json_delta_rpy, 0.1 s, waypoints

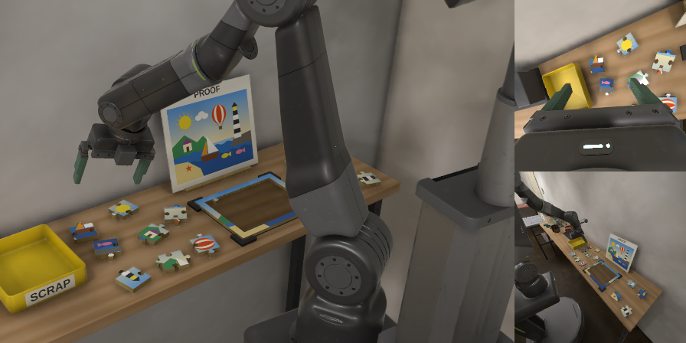R 521 235 162, 35 19 -92, -6 -97 -22, 110. Base. Camera -574 586 822, 73 -47 -49, -51 -86 5

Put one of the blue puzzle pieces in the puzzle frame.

{"arm": {"position": {"x": 1.8, "y": 3.3, "z": 2.6}, "rotation": {"roll": -0.2, "pitch": -1.3, "yaw": 0.6}}, "base": {"forward": 0.2, "left": 0.2, "turn_left": 0.1}}
